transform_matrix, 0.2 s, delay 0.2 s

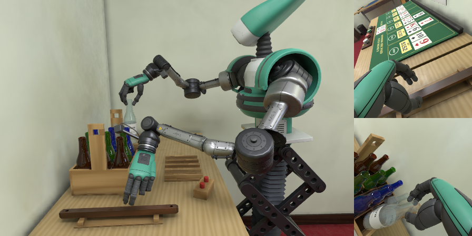R 594 -73 1088, 29 -14 -95, 89 41 21, 20, tips 14 29 124, 24 64 125, 7 64 125, -10 43 56, -22 42 51. L 545 317 862, 27 0 -96, 3 -100 0, 34, tips 15 -23 124, 24 -71 125, 6 -71 125, -10 -40 66, -22 -39 59. Base. Camera 430 953 1238, -4 -98 -21, -100 4 -1
right matrix: -0.363 0.887 0.287 0.594 0.899 0.414 -0.143 -0.073 -0.246 0.206 -0.947 1.088; gripper: 0.020; thumb: 0.014 0.029 0.124; index: 0.024 0.064 0.125; middle: 0.007 0.064 0.125; ring: -0.010 0.043 0.056; little: -0.022 0.042 0.051
left matrix: 0.962 0.027 0.271 0.545 0.027 -1.000 0.003 0.317 0.271 0.004 -0.962 0.862; gripper: 0.034; thumb: 0.015 -0.023 0.124; index: 0.024 -0.071 0.125; middle: 0.006 -0.071 0.125; ring: -0.010 -0.040 0.066; little: -0.022 -0.039 0.059
base: 0.000 0.000 0.000

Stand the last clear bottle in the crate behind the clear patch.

right matrix: -0.363 0.887 0.285 0.594 0.900 0.413 -0.139 -0.073 -0.242 0.206 -0.948 1.037; gripper: 0.005; thumb: 0.016 0.053 0.115; index: 0.022 0.052 0.121; middle: 0.006 0.052 0.120; ring: -0.011 0.042 0.056
left matrix: 0.962 0.027 0.271 0.545 0.027 -1.000 0.004 0.317 0.271 0.004 -0.962 0.862; thumb: 0.015 -0.022 0.124; middle: 0.006 -0.072 0.125; little: -0.021 -0.039 0.059
